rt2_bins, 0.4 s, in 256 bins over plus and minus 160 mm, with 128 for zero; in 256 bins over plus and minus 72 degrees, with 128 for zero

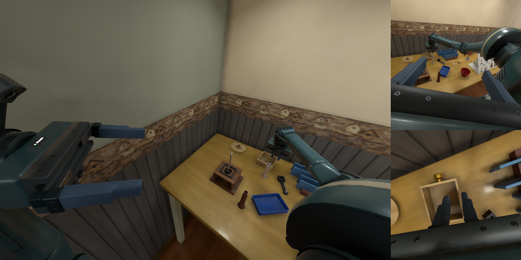R 423 -681 76, 12 -31 -94, -94 -34 -1, 22. L 290 -14 468, -14 -97 -22, -99 15 -2, 110. Base. Camera 111 -37 613, 77 -34 -54, -41 -91 0

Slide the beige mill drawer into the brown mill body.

0 127 120 106 128 128 128 203 128 128 128 128 128 128 0 128 128 128
